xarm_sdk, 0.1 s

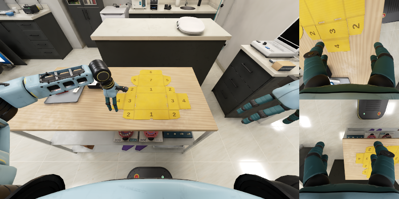R 289 -372 325, 0 0 -100, 0 100 0, 112, tips 19 -66 131, 19 66 131, -19 66 131, -19 -66 131. L 492 187 153, 14 -3 -99, -98 17 -14, 112, tips 19 66 131, 19 -66 131, -19 -66 131, -19 66 131. Base. Head 0 52. Camera 128 -1 620, 61 0 -79, 0 -100 0
right.set_servo_cartesian([289.0, -371.6, 324.9, 179.9, -0.1, -180.0])
right.set_gripper_position(850)
right.move_thumb(18.6, -65.8, 131.2)
right.move_index(18.6, 65.7, 131.2)
right.move_middle(-18.6, 65.7, 131.2)
right.move_ring(-18.6, -65.7, 131.2)
left.set_servo_cartesian([492.5, 187.4, 153.5, -171.9, -0.1, -99.9])
left.set_gripper_position(850)
left.move_thumb(18.6, 66.1, 131.1)
left.move_index(18.6, -66.0, 131.1)
left.move_middle(-18.6, -66.0, 131.1)
left.move_ring(-18.6, 66.1, 131.1)
base.move(0.0, 0.0, 0.0)
head.move(-0.1, 52.1)

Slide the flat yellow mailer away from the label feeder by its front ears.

right.set_servo_cartesian([289.0, -371.7, 324.7, 179.9, -0.1, -180.0])
left.set_servo_cartesian([467.5, 211.2, 151.9, -179.7, 0.0, -90.4])
left.move_middle(-18.6, -66.1, 131.0)
